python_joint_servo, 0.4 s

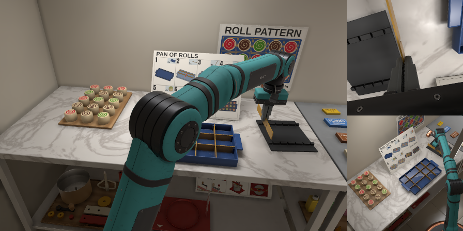R joints 40 21 73 0 84 -41, 686 -524 101, 2 -1 -100, -1 100 -1, 2. Base. Camera -149 -205 599, 85 4 -52, 6 -100 2
arm.servo_j([0.700, 0.370, 1.280, 0.008, 1.467, -0.715])
arm.gripper.move(0.002)
base.move(0.000, 0.000, 0.000)

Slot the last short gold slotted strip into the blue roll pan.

arm.servo_j([0.603, 0.222, 1.488, 0.016, 1.407, -0.601])
arm.gripper.move(0.000)
